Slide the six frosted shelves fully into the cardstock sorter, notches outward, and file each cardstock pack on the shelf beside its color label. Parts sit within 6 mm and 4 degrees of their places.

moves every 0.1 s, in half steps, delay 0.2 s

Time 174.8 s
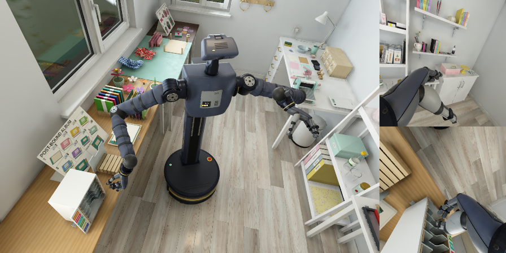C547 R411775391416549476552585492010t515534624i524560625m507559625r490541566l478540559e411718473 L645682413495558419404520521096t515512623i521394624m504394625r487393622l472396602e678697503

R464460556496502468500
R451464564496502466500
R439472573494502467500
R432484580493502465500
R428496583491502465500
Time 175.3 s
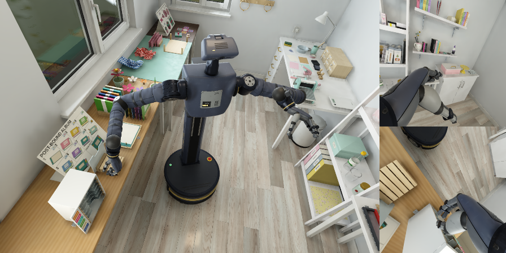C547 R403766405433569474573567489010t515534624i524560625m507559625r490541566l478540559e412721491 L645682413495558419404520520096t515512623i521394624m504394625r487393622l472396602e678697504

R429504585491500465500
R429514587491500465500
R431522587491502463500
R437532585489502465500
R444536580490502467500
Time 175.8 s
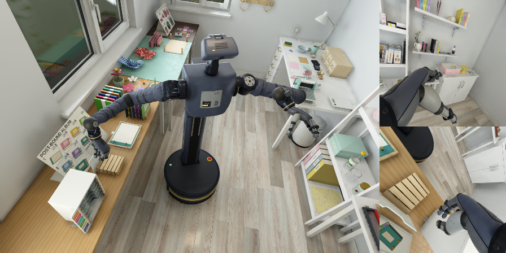C547 R386768428459585468591538484010t515534624i524560625m507559625r490541566l478540559e419729509 L645682413495558419404520521096t515512623i521394624m504394625r487393622l472396602e678697504

R456536568493502473500e495490505
R467532551494502479500
R480526534497500486500
R490518520498500492500
R494512511
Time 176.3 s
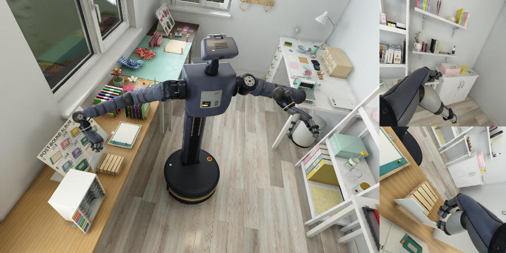C547 R374777446482590460598511481010t515534624i524560625m507559625r490541566l478540559e420729512 L645682414495558419404520521096t515512623i521394624m504394625r487393622l472396602e678697504

R497508505
hold
R500502500500500500500
hold
hold
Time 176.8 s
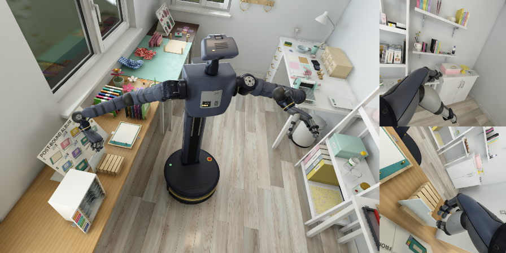C547 R373779448484590460598509481010t515534624i524560625m507559625r490541566l478540559e420729511 L645682413495558419404520520096t515512623i521394624m504394625r487393622l472396602e678697503

R500514500
R502530500
R502540500500500498500
R500542500
R498538500
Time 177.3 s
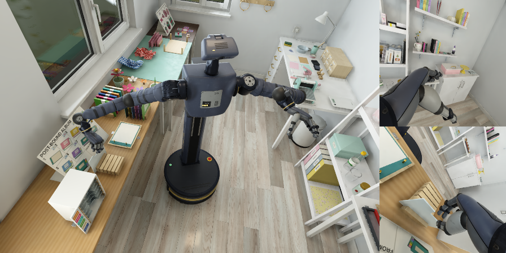C547 R373783447484590460598509481010t515534624i524560625m507559625r490541566l478540559e420730510 L645682413495558419404520520096t515512623i521394624m504394625r487393622l472396602e678697503

R500530500
R502518500
hold
hold
hold
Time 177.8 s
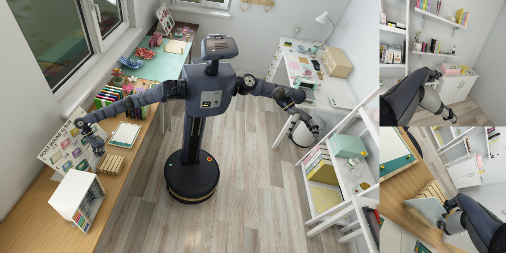C547 R374791447485590460598508481010t515534624i524560625m507559625r490541566l478540559e421732507 L645682413495558419404520520096t515512623i521394624m504394625r487393622l472396602e678697503

Rt500505500i500495500m500496500
hold
Rt500505500i500494500m500496500
Rt500505500i500494500m500495500
Rt500501500i500498500
Rt500504499i499497499m500499500
Rt501511496i498496498m499498498r500500498l501500499
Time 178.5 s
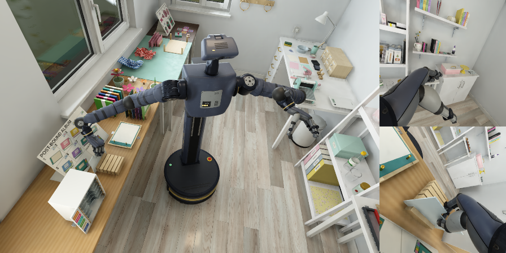C547 R374791447485590460598508481001t515538625i524554626m507554625r490541566l478540559e421732507 L645682413495558419404520520096t515512623i521394624m504394625r487393622l472396602e678697503

Rt502516494i498493497m499496497r500500497l501500497
R500492500t502516494m499495497
R500476500i498491497m500494497r500500497
R500458500r500500497l500500498
R500446500l500500498
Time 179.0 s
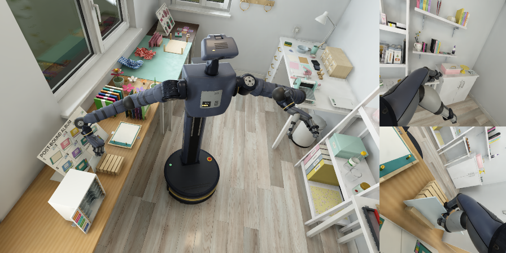C547 R374791447485590460598508481000t515540624i524554626m506554625r490541564l479540557e421732508 L645682413495558419404520520096t515512623i521394624m504394625r487393622l472396602e678697503

R500448500m499494497r500500497l500500498
R500458500r500500497l500501498
R500474500
R500488500r500501497l500501498
hold
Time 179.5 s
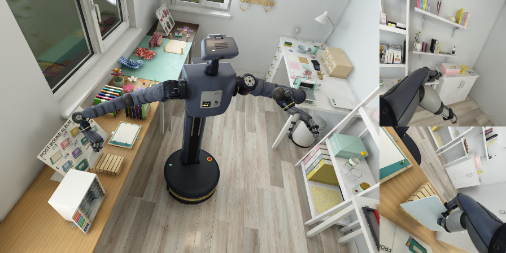C547 R373779447485590460598508481000t515540624i524553626m506554625r490540560l479540554e420729511 L645682413495558419404520520096t515512623i521394624m504394625r487393622l472396602e678697503

hold
R500500500r499501499l500501499
R509494496501498504500
R525482491502498510500
R548472485501496518500t501514495r500501499l500500499
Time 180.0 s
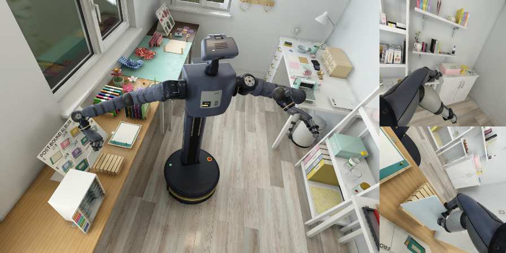C547 R373777447485590460598508481000t515540624i524553626m506554625r490541557l478541552e420729511 L645682413495558419404520520096t515512623i521394624m504394625r487393622l472396602e678697503

R572468474501492526500e528508550
R589470465504490532500
R597474455504490534500
R598480448505492536500
R597486443505492536500
